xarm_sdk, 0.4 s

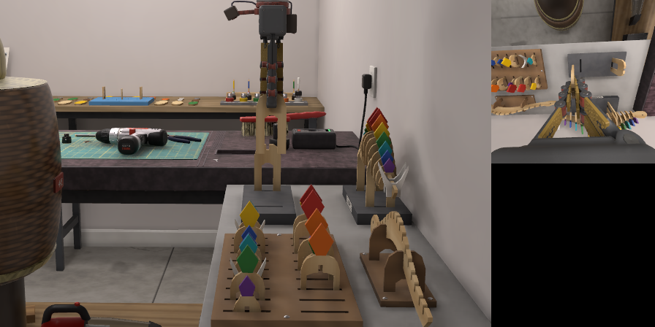R 601 119 235, 0 -1 -100, 3 100 -1, 5. Camera 527 -1311 382, 2 98 -19, 100 -2 0
arm.set_servo_cartesian([600.6, 119.2, 235.1, -179.5, -0.1, 178.2])
arm.set_gripper_position(33)

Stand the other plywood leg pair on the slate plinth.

arm.set_servo_cartesian([598.4, 153.6, 151.8, -180.0, -0.1, 178.2])
arm.set_gripper_position(0)
